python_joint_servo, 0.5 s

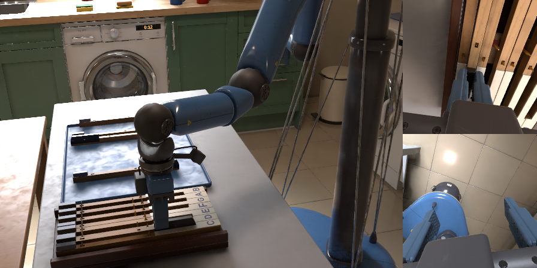R joints 65 -2 112 0 -110 -37, 221 -519 55, 0 0 -100, -48 -88 0, 94. L joints 68 30 71 0 -101 -37, 280 708 73, 0 0 -100, 51 -86 0, 10. Torso joints 665. Base. Camera -57 1472 658, 27 -86 -42, -96 -29 -2
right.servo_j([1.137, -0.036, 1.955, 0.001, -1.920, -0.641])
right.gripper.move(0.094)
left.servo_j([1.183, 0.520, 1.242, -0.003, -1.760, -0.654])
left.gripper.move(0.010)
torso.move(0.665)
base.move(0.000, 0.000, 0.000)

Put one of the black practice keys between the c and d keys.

left.servo_j([1.183, 0.519, 1.219, -0.002, -1.736, -0.655])
left.gripper.move(0.025)
